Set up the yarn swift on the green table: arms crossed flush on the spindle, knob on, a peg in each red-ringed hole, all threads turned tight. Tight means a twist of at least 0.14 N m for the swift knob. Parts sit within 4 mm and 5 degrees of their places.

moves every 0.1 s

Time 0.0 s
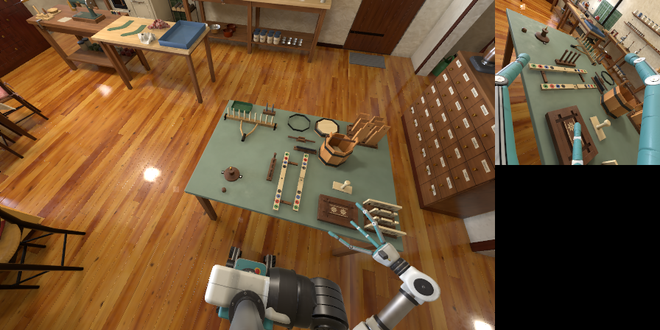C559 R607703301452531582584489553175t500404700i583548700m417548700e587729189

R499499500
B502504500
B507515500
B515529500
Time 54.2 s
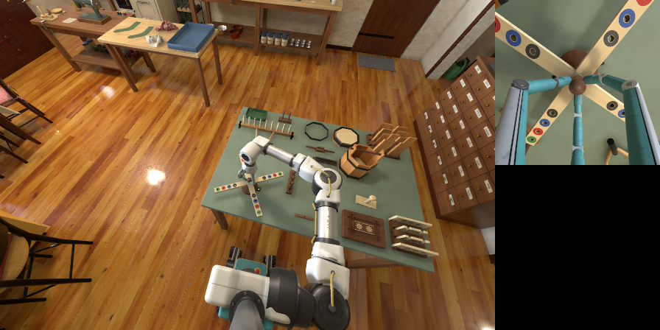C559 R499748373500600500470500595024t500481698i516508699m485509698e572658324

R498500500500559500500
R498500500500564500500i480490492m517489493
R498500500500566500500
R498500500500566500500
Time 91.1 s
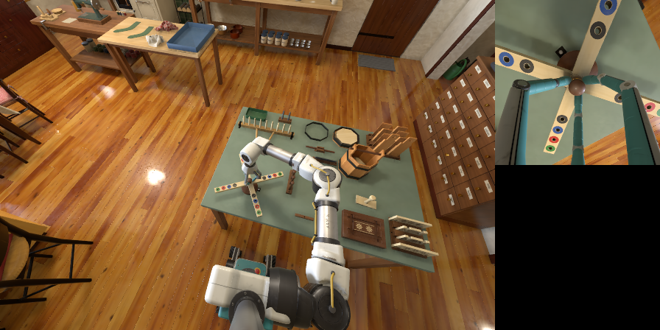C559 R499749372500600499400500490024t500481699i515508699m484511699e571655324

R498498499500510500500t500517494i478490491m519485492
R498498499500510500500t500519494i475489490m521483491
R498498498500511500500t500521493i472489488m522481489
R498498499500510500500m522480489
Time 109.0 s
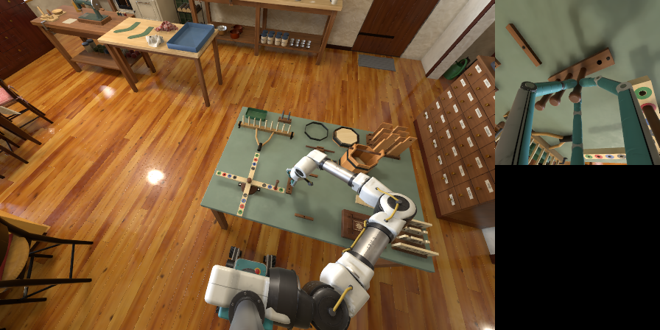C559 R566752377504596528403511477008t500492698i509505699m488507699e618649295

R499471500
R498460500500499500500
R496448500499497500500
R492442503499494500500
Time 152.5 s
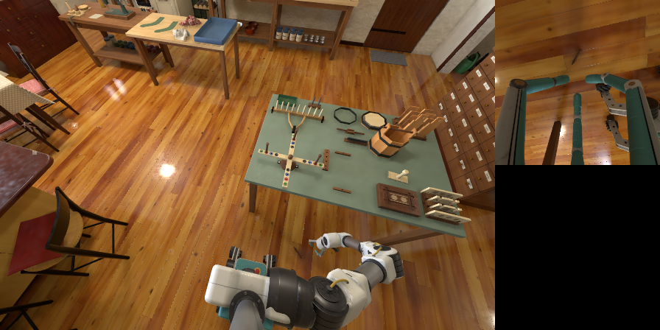C559 R616852292500600500415500447033t500477700i520511699m480511699e627696260

R499503499e500508495
R498508499e501514494
R498513499e501519493
R499517499e502523494
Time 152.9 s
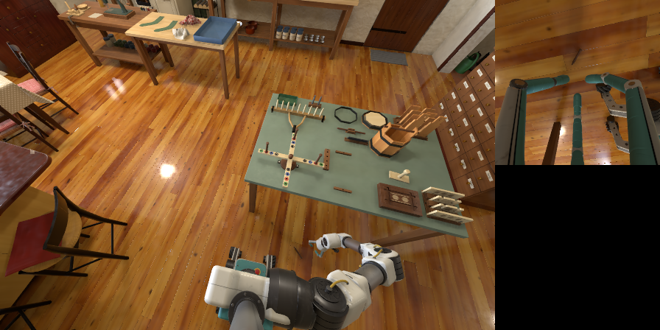C559 R615852291500600500415500447033t500477700i520511699m480511699e627696258

R499521499e502526494
R499525498e502530495
R499529498e500534495
R499531499e499535496
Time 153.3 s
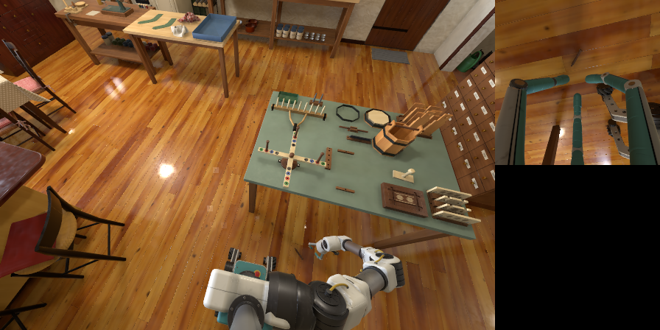C559 R615853287500600500415500447033t500477700i520511699m480511699e627697253

R499530498e499534497
R498527498e500531498
R498523499e502528498
R498523499500500500500e502528498
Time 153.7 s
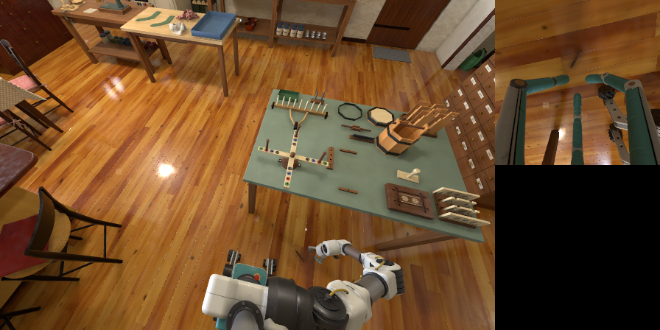C559 R614854282500600500415500447033t500477700i520511699m480511699e626699248

R498524499e502529499
R499524499e502528499
R499523498e503527499
R499524498499500499500e502528499
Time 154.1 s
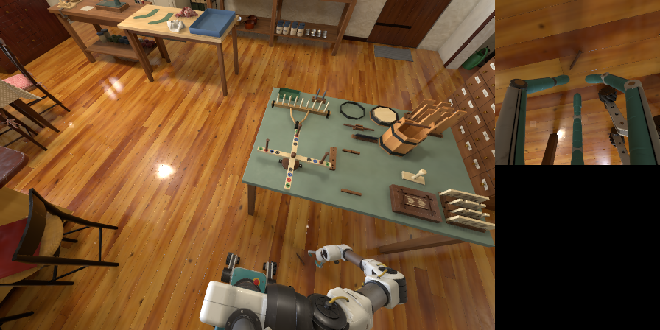C559 R612855276499600499415499447033t500477700i520511699m480511699e626700242

R499524498e502528500
R498524499e502528500
R499523499500500500500e503527500
R499524499e503527500
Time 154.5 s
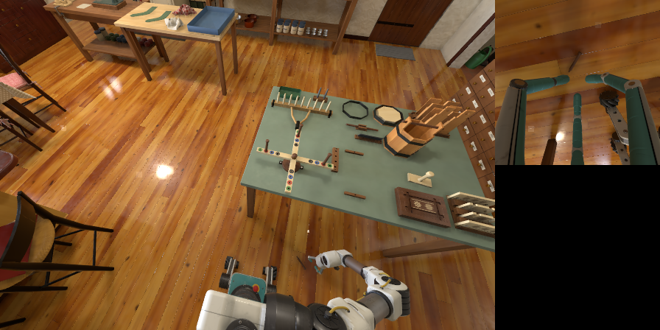C559 R611854266500600498415499447033t500477700i520511699m480511699e625699232

R499524498e504527500
R498525498e503528501
R499523499e504526501
R499523499e504526501
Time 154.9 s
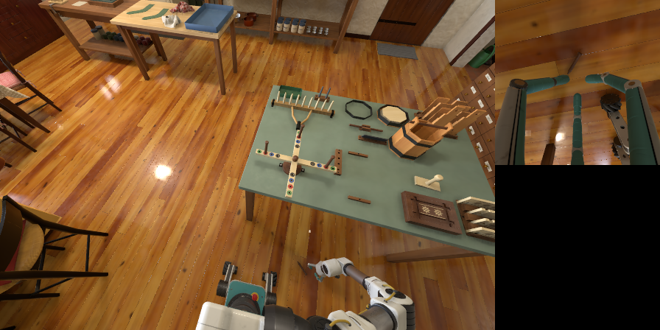C559 R608854255500600498415499447033t500477700i520511699m480511699e624698222

R499524499e504528501
R498526499e503530501
R499526499e503529501
R499524499e504527501
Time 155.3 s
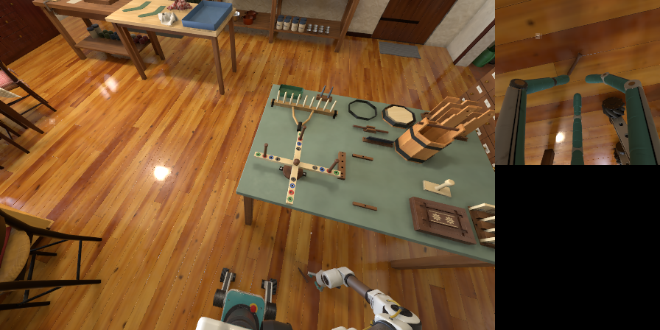C559 R606853244500600498415499447033t500477700i520511699m480511699e623698212

R499524499e504528501
R498524499500500500500e504528501
R499525499e503529501
R499524499e503528502
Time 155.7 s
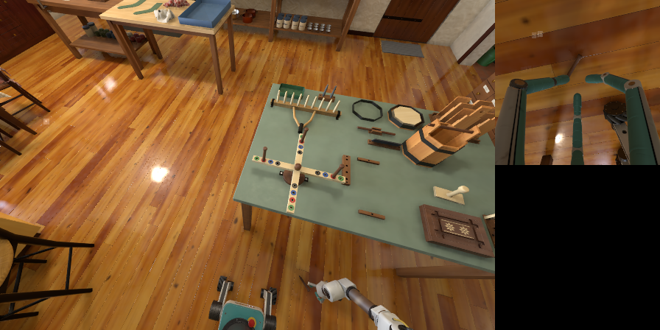C559 R603850229500600498415499447033t500477700i520511699m480511699e622695197

R499524500e503527502
R499523500e504527502
R499524501e503528501
R499524501e503528501
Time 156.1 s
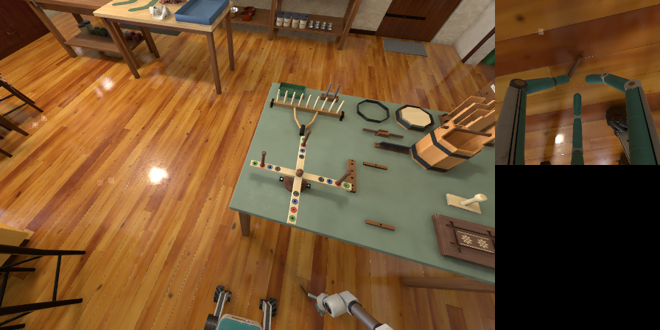C559 R600847216500600498415499447033t500477700i520511699m480511699e621693185

R500524500e503528500
R500524500e503528500
R500524501e503528499
R500521502501500500500e504526499
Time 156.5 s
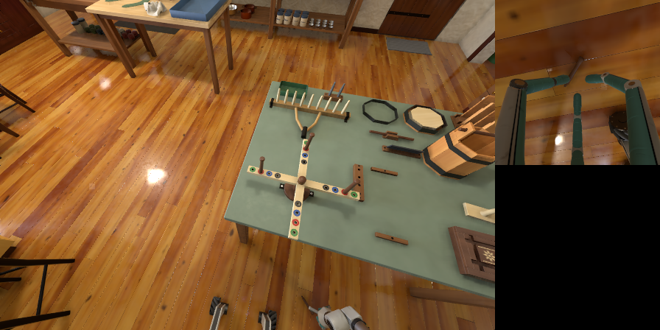C559 R597842199500600498415499447033t500477700i520511699m480511699e618688167

R499517502e505523499
R500513502e503519498
R500509503501500499500e500515496
R500504503e498511495
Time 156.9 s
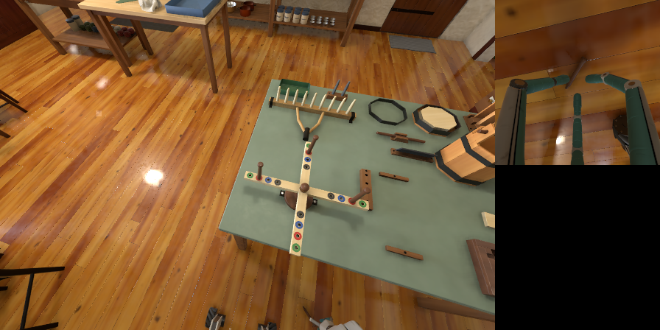C559 R595837189500600499415499447033t500477700i520511699m480511699e617683154

hold
R499500500
hold
hold
R499501499
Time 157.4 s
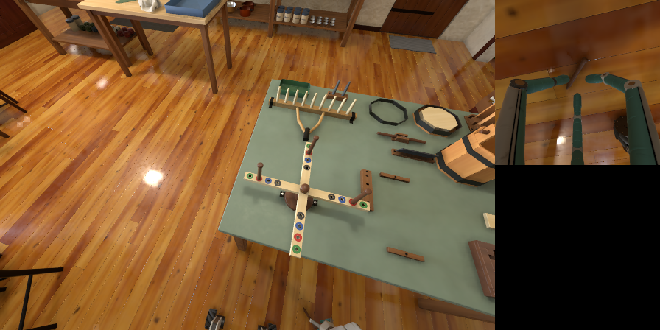C559 R595836188500600499415500447033t500477700i520511699m480511699e617684153

R498508498
R496517497501501500500
R494531496
R494540496501502500500
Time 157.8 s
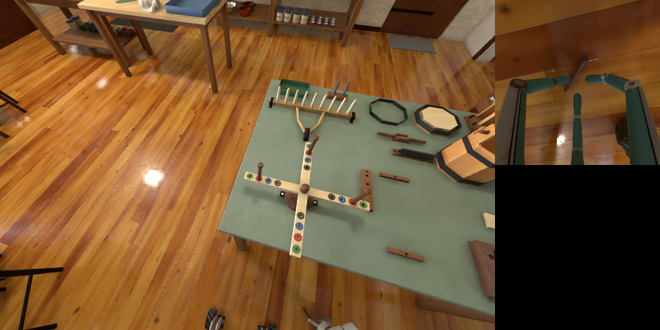C559 R594843188500600500415500447033t500477700i520511699m480511699e615688153

R494542497
R496538497500502500500
R498528498
R499519499
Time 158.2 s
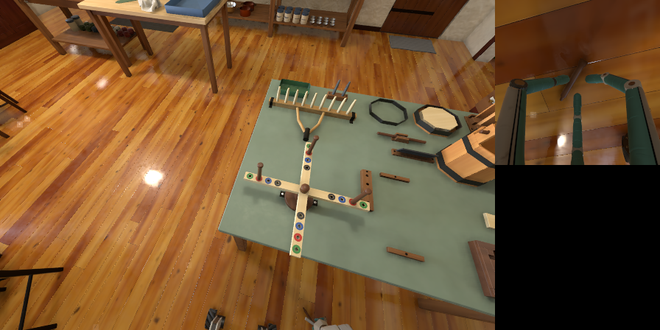C559 R593856187499600500414499449033t500477700i520511699m480511699e608699155

R500509499
hold
R500500499
hold
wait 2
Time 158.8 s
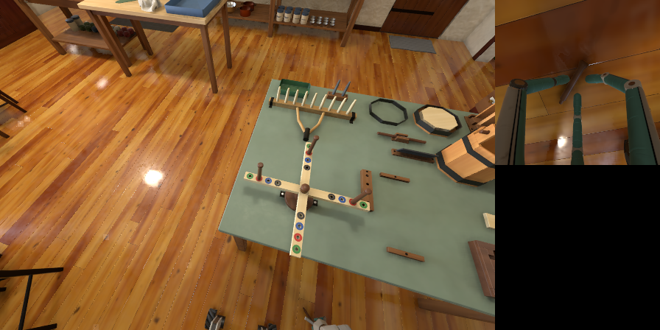C559 R593858187500600500414500449033t500477700i520511699m480511699e606701156

hold
R499509500
R499520501
R499524501500499499500
R500519501
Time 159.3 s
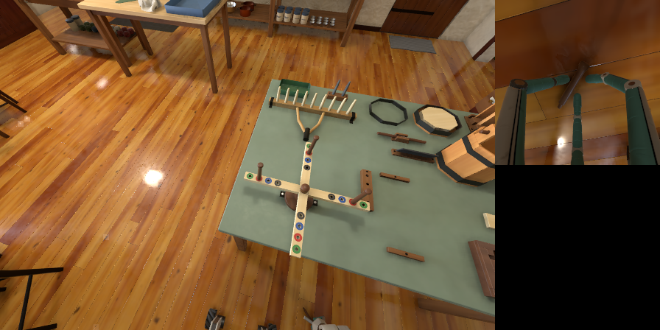C559 R593863187499600500414500449033t500477700i520511699m480511699e602706158

R500510500
hold
hold
hold
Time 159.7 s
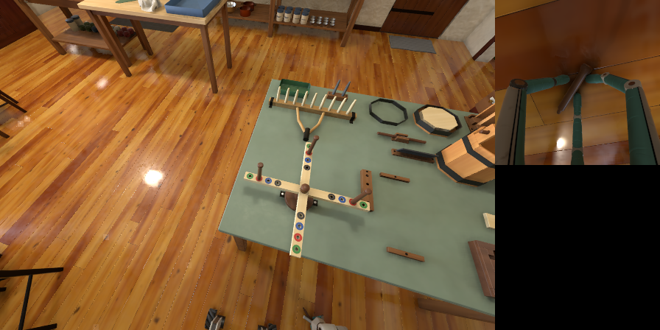C559 R593867187500600500414500448033t500477700i520511699m480511699e599709158

hold
Rt500506500i495498500m504498500
Rt500511497
Rt500511496i496498500
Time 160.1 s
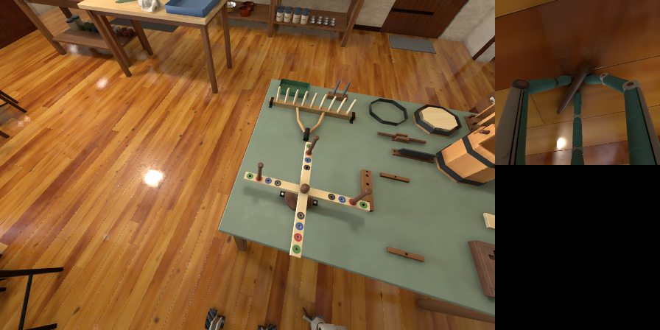C559 R593867187500600500414500448024t500483699i516510699m483510699e599709158

Rt500511496
Rt500510497i499498500m502498500
Ri499496500m503495500
Rt500509498i498493500m504492500
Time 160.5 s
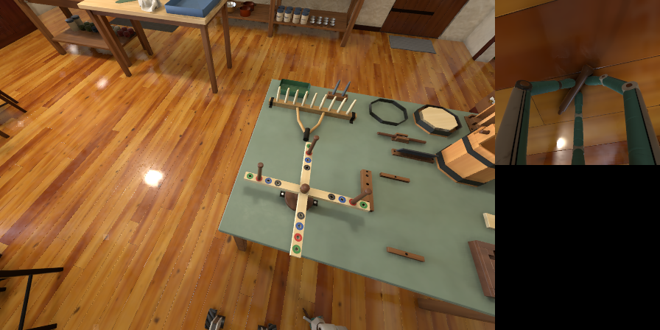C559 R593867187500600500414500448021t500489696i516512700m484512700e599709158

Ri498490499m503490499
Rt500509497i497489498m503489498
Ri496489497m503489497
hold
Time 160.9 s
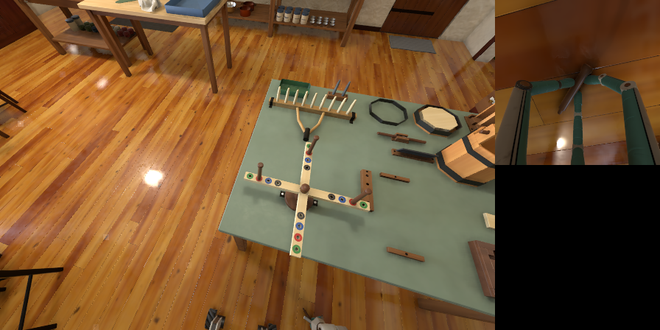C559 R593867187500600500414500448020t500487697i516509700m484510701e599709158

hold
hold
R499495500
R499492500e505495502
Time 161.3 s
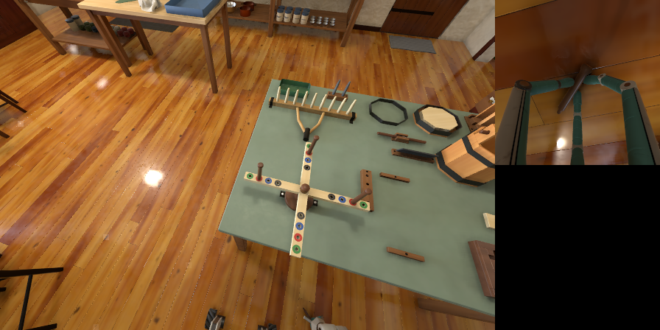C559 R593866187500600500414500448020t500487697i516509700m484509700e600708158

R499484500e511489501
R499475499e517482498
R499462499e524472493
R499452500e528464490
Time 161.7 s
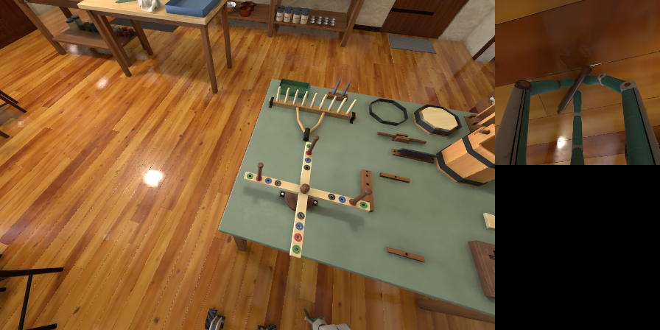C559 R593858187501600500414501448020t500487697i516509700m484509700e605702157

R499445500
R499444499
R499451499
R499462499
